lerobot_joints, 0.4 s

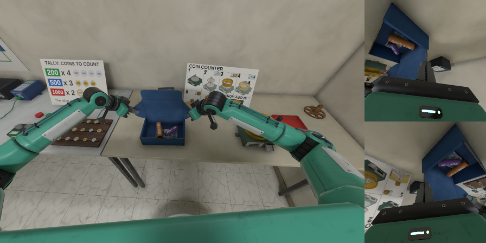R joints 54 36 -61 112 45 -70 24, 628 -80 947, 52 37 -77, -64 76 -7, 2. L joints 53 49 -55 102 74 -60 -15, 661 201 951, 40 -49 -77, 83 56 7, 2. Torso joints 654. Base. Head -4 48. Camera 134 -4 1443, 66 -5 -75, -7 -100 0
{"right_j1.pos": 53.5, "right_j2.pos": 36.5, "right_j3.pos": -61.0, "right_j4.pos": 111.6, "right_j5.pos": 45.0, "right_j6.pos": -69.5, "right_j7.pos": 24.0, "right_grip.pos": 2, "left_j1.pos": 53.4, "left_j2.pos": 49.3, "left_j3.pos": -55.2, "left_j4.pos": 102.0, "left_j5.pos": 73.6, "left_j6.pos": -60.2, "left_j7.pos": -14.9, "left_grip.pos": 2, "t1.pos": 654.4, "forward.pos": 0.0, "left.pos": 0.0, "turn_left.pos": 0.0, "pan.pos": -3.9, "tilt.pos": 48.0}

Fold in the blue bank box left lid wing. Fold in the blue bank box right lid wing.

{"right_j1.pos": 50.0, "right_j2.pos": 31.6, "right_j3.pos": -62.8, "right_j4.pos": 115.7, "right_j5.pos": 25.6, "right_j6.pos": -78.5, "right_j7.pos": 44.4, "right_grip.pos": 0, "left_j1.pos": 48.7, "left_j2.pos": 50.2, "left_j3.pos": -55.5, "left_j4.pos": 111.6, "left_j5.pos": 52.6, "left_j6.pos": -57.1, "left_j7.pos": 12.8, "left_grip.pos": 0, "t1.pos": 655.3, "forward.pos": 0.0, "left.pos": 0.0, "turn_left.pos": 0.0, "pan.pos": -3.9, "tilt.pos": 48.0}
